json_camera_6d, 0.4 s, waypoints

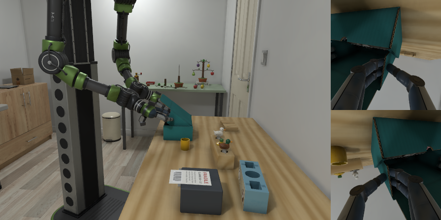R 24 40 1129, 87 32 37, -25 -37 89, 0, tips 0 -6 145, 12 10 146, -12 11 146. L 39 -9 1324, 81 50 -32, 41 -8 91, 0, tips 0 9 144, 12 -7 147, -12 -8 146. Base. Camera 423, 1 -97 -24
{"right": {"position": [0.024, 0.040, 1.129], "rotation": [-0.427, 0.870, 0.244, -0.247, -0.372, 0.895], "gripper": 0.000, "thumb": [0.000, -0.006, 0.145], "index": [0.012, 0.010, 0.146], "middle": [-0.012, 0.011, 0.146]}, "left": {"position": [0.039, -0.009, 1.324], "rotation": [-0.425, 0.866, 0.265, 0.412, -0.076, 0.908], "gripper": 0.000, "thumb": [0.000, 0.009, 0.144], "index": [0.012, -0.007, 0.147], "middle": [-0.012, -0.008, 0.146]}, "base": [0.000, 0.000, 0.000]}

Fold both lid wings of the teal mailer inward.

{"right": {"position": [0.023, 0.041, 1.130], "rotation": [-0.413, 0.879, 0.240, -0.253, -0.364, 0.896], "gripper": 0.000, "thumb": [0.000, -0.002, 0.144], "index": [0.012, 0.005, 0.144], "middle": [-0.012, 0.008, 0.145]}, "left": {"position": [0.038, -0.006, 1.324], "rotation": [-0.419, 0.867, 0.271, 0.417, -0.081, 0.905], "gripper": 0.000, "thumb": [0.000, 0.003, 0.142], "index": [0.012, 0.000, 0.144], "middle": [-0.012, -0.003, 0.144]}, "base": [0.000, 0.000, 0.000]}
